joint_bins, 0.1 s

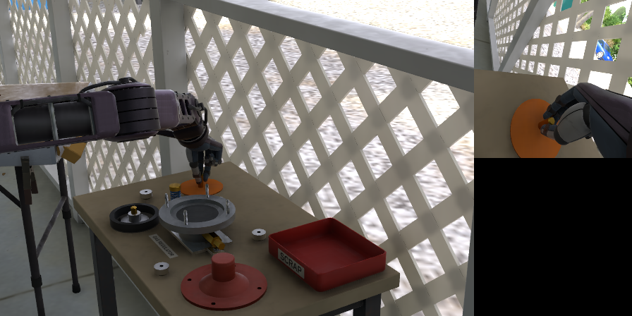R joints 89 25 -110 61 85 -36 23, 670 -102 26, 0 -1 -100, 93 36 0, 5, tips 13 29 104, 20 48 105, 6 45 105, -8 33 50, -18 33 45. Torso joints 626. Base. Camera -300 -1114 613, 68 64 -36, 67 -74 -3

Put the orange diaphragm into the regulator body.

133 132 130 135 128 123 129 0 128 128 128 128 127 128 128 128 128 128 129 128 128 128 128 128 128 128 128
